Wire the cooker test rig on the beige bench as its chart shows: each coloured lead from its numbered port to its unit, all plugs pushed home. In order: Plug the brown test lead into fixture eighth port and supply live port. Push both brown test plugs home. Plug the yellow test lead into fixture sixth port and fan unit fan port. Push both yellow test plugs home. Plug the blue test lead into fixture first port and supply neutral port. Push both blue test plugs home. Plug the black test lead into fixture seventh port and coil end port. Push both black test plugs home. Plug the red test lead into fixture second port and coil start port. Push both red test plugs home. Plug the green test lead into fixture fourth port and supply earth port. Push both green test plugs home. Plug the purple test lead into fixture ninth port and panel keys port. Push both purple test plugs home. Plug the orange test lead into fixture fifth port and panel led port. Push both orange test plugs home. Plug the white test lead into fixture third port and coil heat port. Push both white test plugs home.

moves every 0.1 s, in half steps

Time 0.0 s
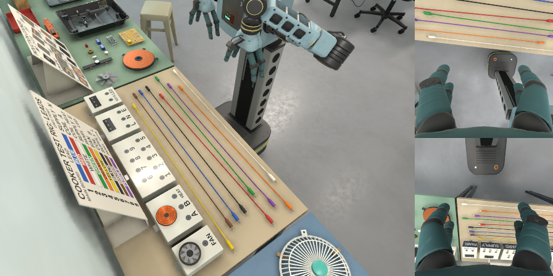C553 R505664516500600500565500424112t519434631i519566631m481566631r481434631e452643558 L539653441500600500435500576111t519566631i519434631m481434631r481566631e607633438

R500500504 L500498504
R500496504 L500494504
R500484504e500486500 L500484504e498486500
R500468502e500470500 L500468502e498470500
R500452502e500454500 L500452502e498454500
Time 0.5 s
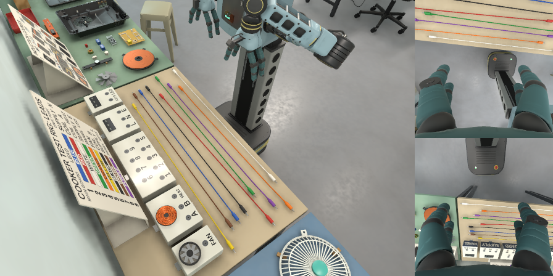C553 R505662516500600500565500424112t519434631i519566631m481566631r481434631e452642558 L539651441500600500435500576111t519566631i519434631m481434631r481566631e607631438

R502438504e502444498 L502436504e496444500
R502436504e502442498 L502436504e496442500
R500440504e500444500 L500438504e496444500
R500446502e500448500 L500446504e498448498
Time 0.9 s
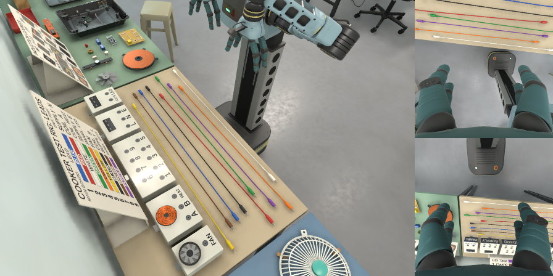C553 R505653516500600500565500424112t519434631i519566631m481566631r481434631e452633558 L540641441500600500435500576111t519566631i519434631m481434631r481566631e607622438

R500444502e500446500 L500444504e498444498
R500440502e500442500 L500440504e498442500
R500444504e500446500 L500444502e498444500
R500446504e500448500 L500444504e498446500
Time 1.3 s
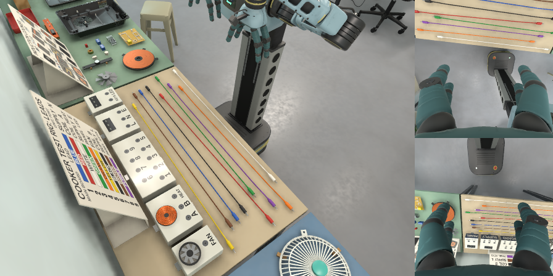C553 R505644516500600500565500424112t519434631i519566631m481566631r481434631e452624558 L539633441500600500435500576111t519566631i519434631m481434631r481566631e607614438

R500450504e498450502 L500448504e498448500
R500450504e500450500 L500448504e498448500
R500450504e500450500 L500450504e500450500
R500454504e498454500 L500456504e500452498
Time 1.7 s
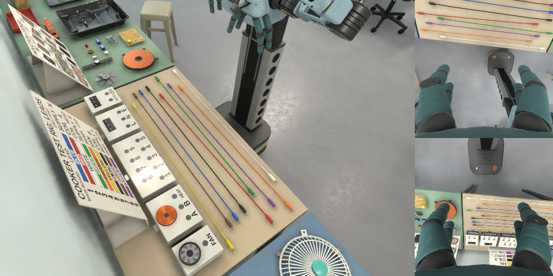C553 R505636516500600500565500424112t519434631i519566631m481566631r481434631e452616558 L539624441500600500435500576111t519566631i519434631m481434631r481566631e607605438

R502468504e498464502 L500468504e502460498
hold
hold
L502496502
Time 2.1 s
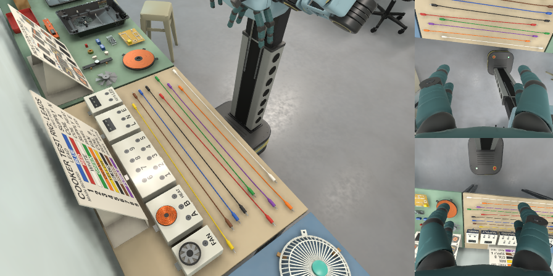C553 R505632516500600500565500424112t519434631i519566631m481566631r481434631e452611558 L539621441500600500435500576111t519566631i519434631m481434631r481566631e607601438

hold
hold
R500498504
hold
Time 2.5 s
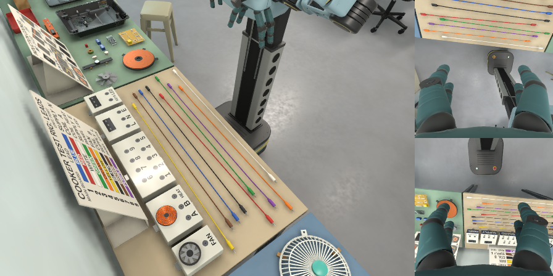C553 R505632516500600500565500424112t519434631i519566631m481566631r481434631e452611558 L540621441500600500435500576111t519566631i519434631m481434631r481566631e607601438

B501502500
B506507498
B512515496
B518523495
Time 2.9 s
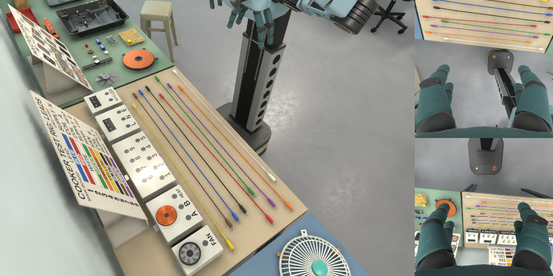C553 R505632512500600500565500424112t519434631i519566631m481566631r481434631e452611555 L539620437500600500436500576111t519566631i519434631m481434631r481566631e607600434

B524531494
B530538492
B534543490
B538547489
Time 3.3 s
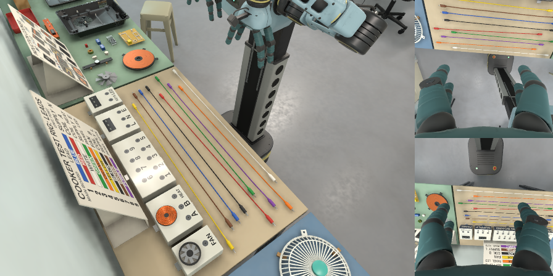C553 R504632491500600500563500422112t519434631i519566631m481566631r481434631e452611538 L536621415500600500437500578111t519566631i519434631m481434631r481566631e604600413

B540550489
B542553488
B543554488
B543553488
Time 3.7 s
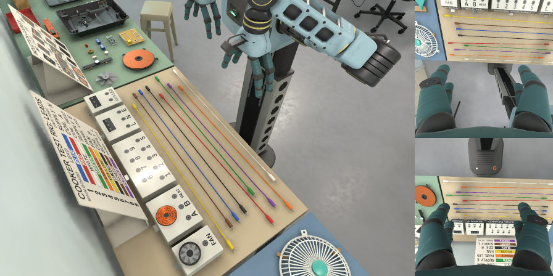C553 R503632464500600500560500420112t519434631i519566631m481566631r481434631e453611513 L532621387500600500440500580111t519566631i519434631m481434631r481566631e600600383

B541551488
B538548489
R500498508 B535544490
B531539491
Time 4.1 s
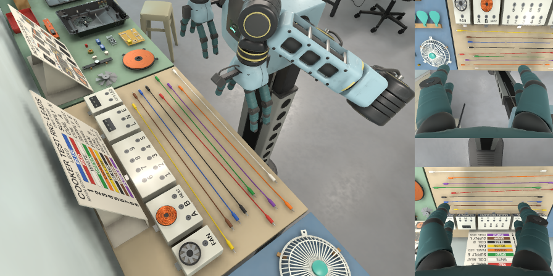C553 R501632440500600500557500418112t519434631i519566631m481566631r481434631e452611490 L527621362500600500443500582111t519566631i519434631m481434631r481566631e595600355

B526533493
B520526494
B514518496
B508510498
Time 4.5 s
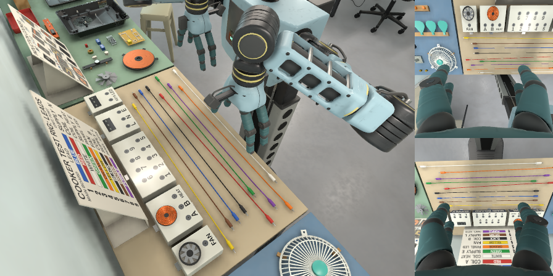C553 R499632428500600501556501417112t519434631i519566631m481566631r481434631e451611477 L525621349500600501444500583111t519566631i519434631m481434631r481566631e592600340

hold
hold
hold
hold
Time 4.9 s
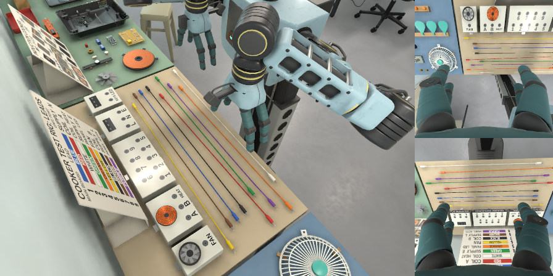C553 R499632429500600500556500417112t519434631i519566631m481566631r481434631e451611476 L525620351500600500444500583111t519566631i519434631m481434631r481566631e592600339

hold
hold
hold
hold
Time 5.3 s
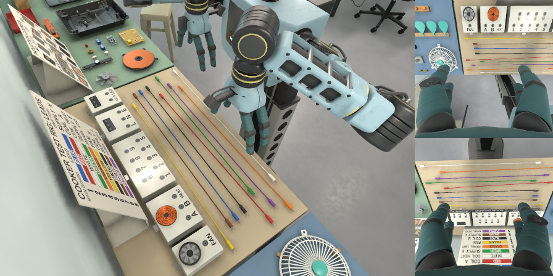C553 R499632428500600500556500417112t519434631i519566631m481566631r481434631e451611476 L525621349500600500444500583111t519566631i519434631m481434631r481566631e592600339

R494506512t500504500i500496500m500496500r500504500 L500506504t500495500i500505500m500505500r500495500
R486514516502498500500t500512500i500488500m500488500r500512500e490498526 L500518500498498500500t500488500i500512500m500512500r500488500
R470526526508490498500t500512500e484494548 L500536496492490502500t500488500i500512500m500512500r500488500
R454538536516482498500t500511500i500489500m500489500r500511500e482484564 L500554494484482504500t500489500i500511500m500511500r500489500
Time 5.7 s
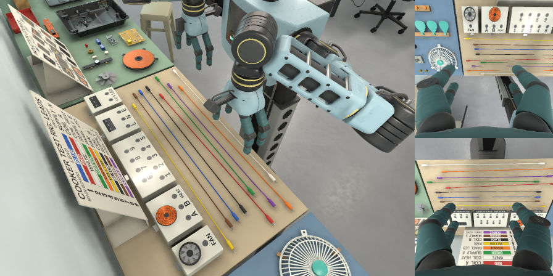C553 R497635430500600503558502419093t519446631i519555632m481555632r481445632e450611479 L525624349500600498442501581093t519554631i519445631m481445631r481555631e593601338

R434554552526470496500t500511500i500490500m500490500r500510500e483486576 L502574492472470506500t500489500i500511500m500511500r500489500
R418566565536460494500t500511500i500489500m500489500r500511500e485482582 L502592488464460506500t500489500i500511500m500511500r500489500
R407580575544450492500t500511500i500489500m500489500r500511500e491478578 L504608486456450508500t500489500i500511500m500511500r500489500
R399588579548446490500t500511500i500490500m500490500r500510500e497470570 L502618486450446510500t500489500i500511500m500511500r500489500
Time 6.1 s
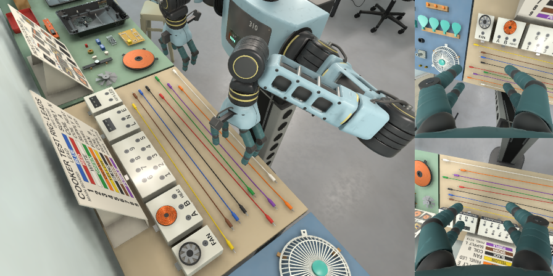C553 R484646440501598522575514435069t519459631i519544632m481544632r481457632e447608492 L525639346499598478425514565068t519541631i519457631m481457631r481543631e596606338

R397594581552442490500t500511500i500489500m500489500r500511500e502464552 L504624486448442510500t500489500i500511500m500511500r500489500
R395596581552442490500t500511500i500489500m500489500r500511500e506460532 L504626488448442512500t500488500i500511500m500511500r500489500
R395600579552440490500t500512499i500489499m500489499r500511499e510458508 L504628490446442512500t500488500i500512500m500512500r500488500
R397604575552440492500t500512499i500488499m500488499r500512499e512458484 L504628492446442512500t500487500i500512500m500512500r500488500
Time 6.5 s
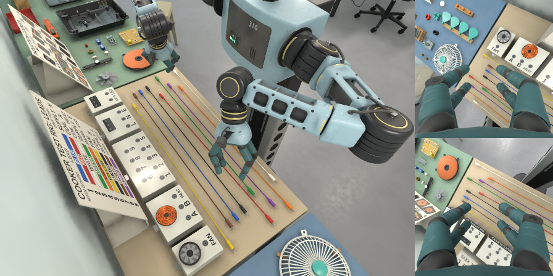C553 R467661453496587548592522468042t519473631i519531631m481531631r481469631e448603499 L525660343506587452408524531041t519527631i519470632m481470632r481530632e593609337

R397606575552440492500t500511500i500488500m500488500r500512500e508478470 L502630492446442512500t500494500i500513500m500513500r500487500
R399608573552440494500t500505500i500489500m500489500r500511500e502506460 L502630494446442512500t500494500i500506500m500506500r500494500
R403614569552438494500t500503500i500495500m500495500r500505500e496536456 L502632494446442512500i500506500m500506500r500494500
R408620565552438494500e496554448 L502634498446442510500t500495498i500505498m500505498r500495498e366562517
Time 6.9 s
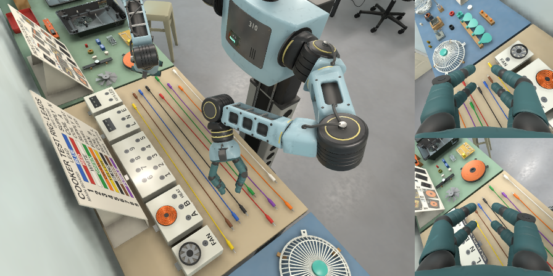C553 R450679464481571568598521505024t519481631i519521631m481521631r481479631e448602494 L526680340521571433403522493024t519519631i519479632m481479632r481521632e576615335

R416624559552438492500t500505499i500494498m500494498r500506498e496574444 L502634500446442510500t500491497i500513496m500513496r500487496e362570527
R424626553552438492500t500501500i500499500m500499500r500501500e500586442 L502630502446442510500t500499500i500502500m500502500r500498500e368580541
R438624542548440492500t500505499i500492498m500492498r500508498e506590440 L502620502450446512500t500502501e380582553
R452618532542444494500t500498501i500500501m500500501r500500501 L502608504454452510500e400580557
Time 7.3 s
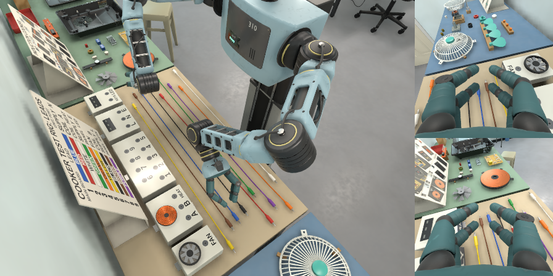C553 R438698473462552576591508540016t519484630i519516630m481516630r481484630e448615486 L526700340541552425410511458017t519517631i519483631m481483631r481517631e555627340

R468604520532454496500 L502592504464462510500
R480586512524466498500 L502574504474472508500
R490566504t500499500 L502554504484484506500
R498546500506488500500e510544488 L502538504
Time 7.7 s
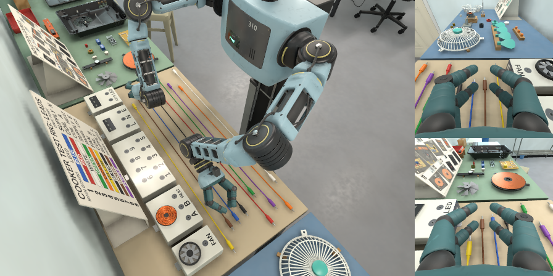C553 R434712475450542575583500555020t519482631i519518631m481518631r481482631e450626478 L527712340551542425418500443019t519518631i519482631m481482631r481518631e545637348

R500528500 L500522502
hold
hold
R502500500
hold
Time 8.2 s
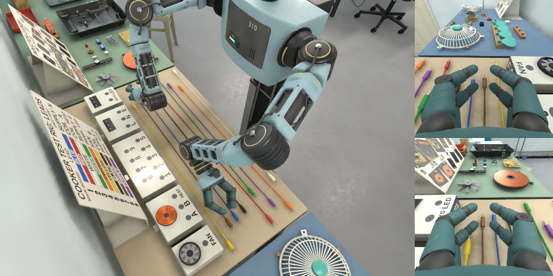C553 R434714475448542574582500557020t519482631i519518631m481518631r481482631e451630478 L526714340551542425418499443019t519518631i519482631m481482631r481518631e544639349

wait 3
R502498502 L504498502
hold
hold
L502498502
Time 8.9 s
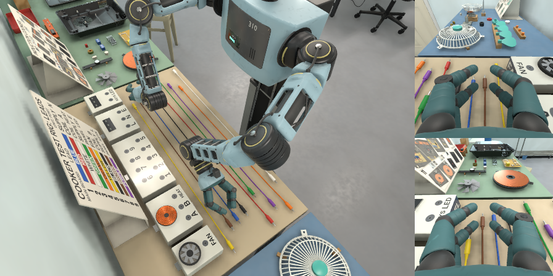C553 R434714475448542574582500557020t519482631i519518631m481518631r481482631e451630478 L527714340551542425418500443019t519518631i519482631m481482631r481518631e544639349

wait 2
R502526496500502500500 L498526500
R500550490e514554496 L494550498
R500560492500502500500e518564496 L496560496
R496554500 L500552496
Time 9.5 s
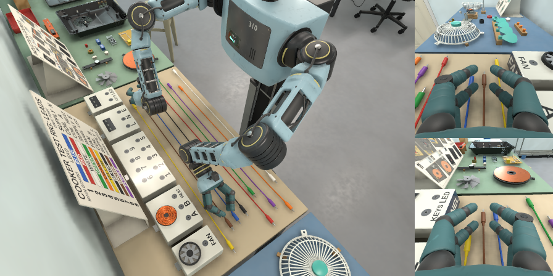C553 R434720473449542575583500556020t519482631i519518631m481518631r481482631e452636477 L526720340552542425418500443019t519518631i519482631m481482631r481518631e543643351

R494538510 L508536492
R492524518e502522514 L512522488
R490512522e496514522 L516512482
R488508524e494512526 L516508480
